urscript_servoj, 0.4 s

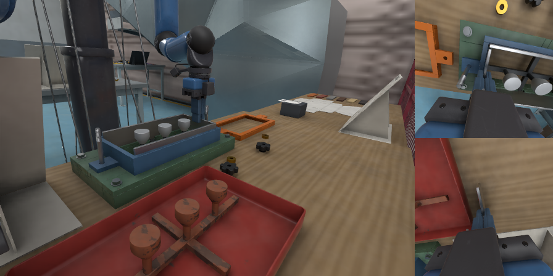R joints 31 35 38 0 -73 -27, 533 -490 54, 0 0 -100, -8 -100 0, 6. L joints -29 -5 102 0 -97 24, 364 61 95, 0 0 -100, -8 -100 0, 6. Torso joints 816. Base. Camera 754 -464 279, -52 78 -36, 82 57 5
servoj([0.5460, 0.6105, 0.6645, 0.0001, -1.2760, -0.4678]) # right
rq_move(240) # right
servoj([-0.5010, -0.0854, 1.7820, -0.0046, -1.7004, 0.4181]) # left
rq_move(240) # left
set_torso([0.816])
set_base([0.000, 0.000, 0.0000])

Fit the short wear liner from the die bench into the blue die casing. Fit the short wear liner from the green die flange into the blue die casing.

servoj([0.5483, 0.5983, 0.6881, 0.0074, -1.2902, -0.4720]) # right
rq_move(191) # right
servoj([-0.5003, -0.0844, 1.7827, -0.0031, -1.7021, 0.4176]) # left
rq_move(255) # left
set_base([0.000, 0.000, -0.0001])
